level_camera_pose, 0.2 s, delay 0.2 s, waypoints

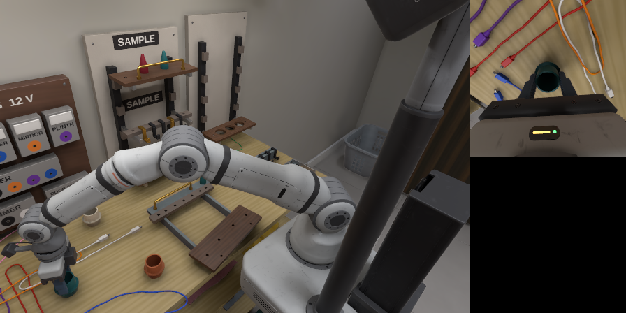R -403 748 466, 0 100 0, -29 0 96, 45. Base. Camera 793, 4 55 83, 100 -8 0
R399687366500600500471500596045 B500500500

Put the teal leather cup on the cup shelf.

R403679374500600500471500596042
